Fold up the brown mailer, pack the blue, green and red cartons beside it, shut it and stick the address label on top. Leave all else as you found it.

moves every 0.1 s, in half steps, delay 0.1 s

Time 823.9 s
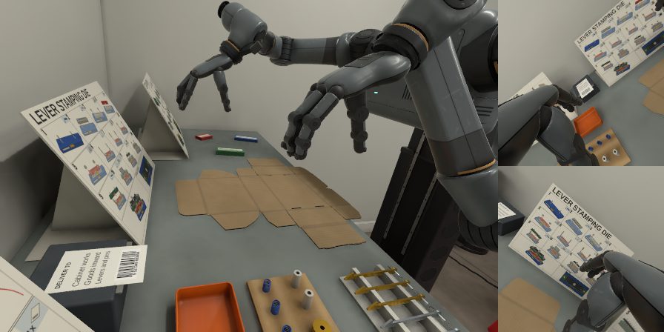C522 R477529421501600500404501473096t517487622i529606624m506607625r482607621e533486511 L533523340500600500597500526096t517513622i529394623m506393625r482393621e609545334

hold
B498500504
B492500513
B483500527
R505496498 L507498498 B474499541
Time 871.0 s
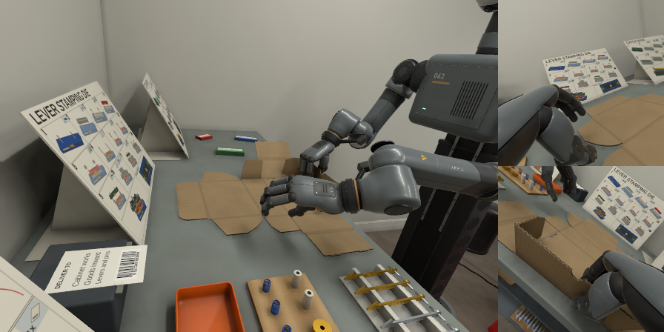C522 R564582437502600491409498459000t517537622i524551624m506549623r487547621e635560522 L528570370457580542590543510052t517488623i527419625m506419624r484419621e655537373

R500512500500500494500 L496510499
R497500501501500487500 L496516499
R496482500500500483500 L497522501
R494462500499502480500 L499524502
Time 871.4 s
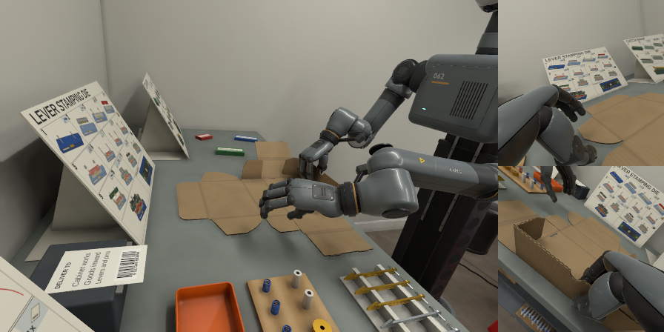C522 R564581437510599492409505459000t517537623i524551624m506550624r487548621e633559521 L527573370457580542590542511052t517488623i527419625m506419624r484419621e655537373

R494448498499502480500 L501526503
R496450499499500480500 L502526501
R494458498498500482500 L499528502
R494466498499500487500 L497528507
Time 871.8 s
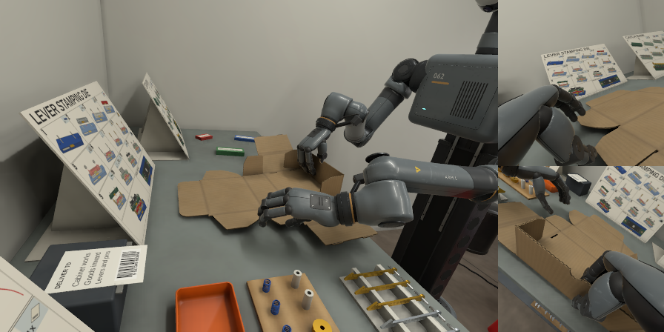C522 R563571437523597491410518460000t517537623i524551624m506550623r487547621e627556515 L528579370457580542590542511052t517488623i527419625m506419624r484419621e654538375

R498480499499500491500 L491520522
L489510534
R501512503500502504500 L491502535
R504526501500500511500 L494496528
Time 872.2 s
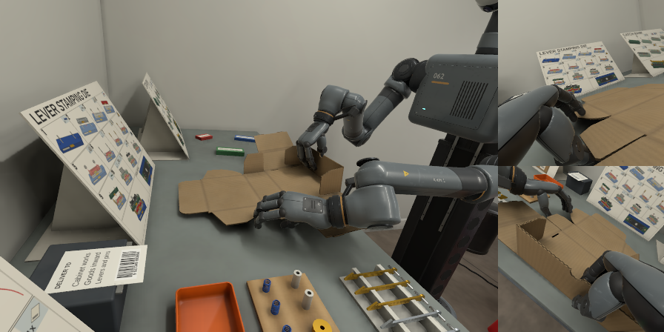C522 R563569437525596490410520460000t517537623i524551624m506549623r487547620e626556514 L526581376457580542590542511052t516488623i527419625m506419624r484419621e652538378

R506540500501500515500 L496492516
R506548500501498520500 L499488508t501500500
R506550500502498522500 L499484508498500499500
R508548501503498520500 L496482516494498498500
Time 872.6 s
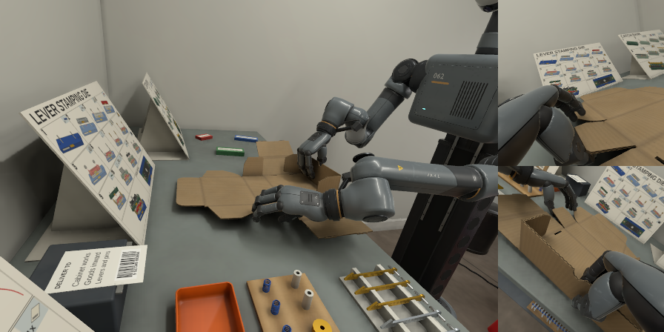C522 R564578437512599491409508460000t517537623i524551624m506549624r487546620e632559519 L525579379458580542590542510052t516488623i527419625m506419624r484419621e653539378

R506540502502500516500 L490472532486498492500t502499500
R506530502500500511500r500499500 L485468550476498489500t502499501
R504522501 L479476565468496488500
L475496572466496487500
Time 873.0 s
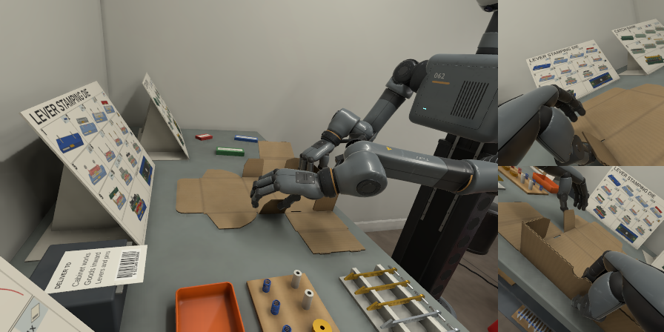C522 R565582437502600491408498460000t517537622i524552624m506549623r488546620e635560522 L523573388463588528593537505052t517488624i527419625m506419624r484419621e651539382

Ri499482492r500497499 L474518567466498487500
L478534558468498488500e470488538
L483540545478500491500e475486525
L487538529487500495500e484492520
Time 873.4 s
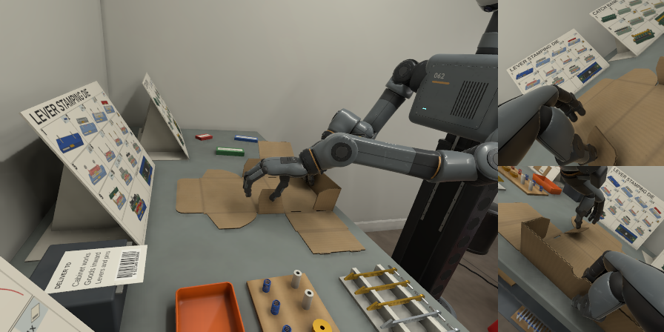C522 R564582437502600491408498460000t517537622i524551625m506549623r488546620e635560522 L519578400470595509595530498052t517488624i527419625m506419624r484419621e644537390

L492528516t501499499e492498516
L495514507t500499499
L498502499
L500490496
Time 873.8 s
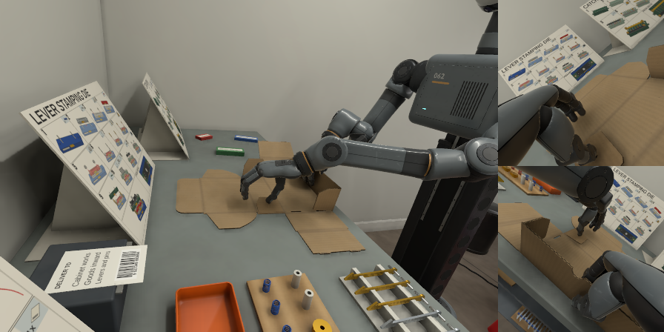C522 R564582437502600491409498460000t517537622i524551625m506549623r488546620e635560522 L518581402471595506596529498051t517486623i527419625m506419624r484419621e643537392

L502452490t500501500
L508420484
L530420467498500495500e521502461
L552442447496502488500
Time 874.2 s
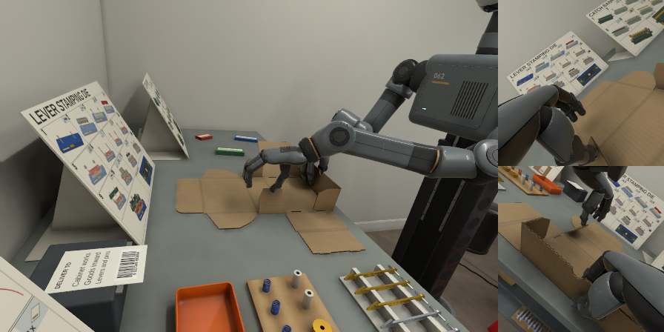C522 R564582437502600491409498460000t517537622i524551625m506549623r488546620e635560522 L522567398472596505596528498051t517487623i527419625m506419624r484419621e646537386

L571470433496502483500
L586488421495502479500
L593498420496502477500
L596500423496504477500
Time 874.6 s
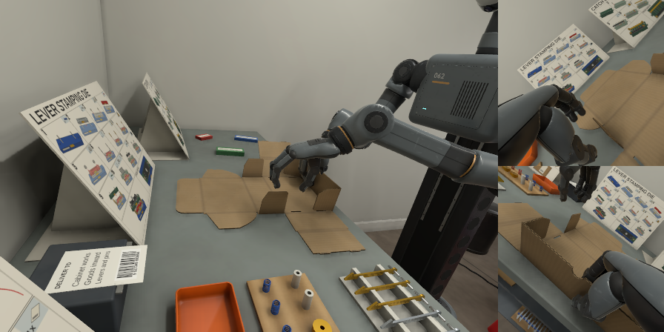C522 R564582437502600491409498460000t517537622i524551625m506549623r488546620e635560522 L540563383485599502599516496051t517487623i527419625m506419624r484419621e657539373

L602508447497502480500
L610514469498500482500
L618522489498498484500
L621526502499498485500
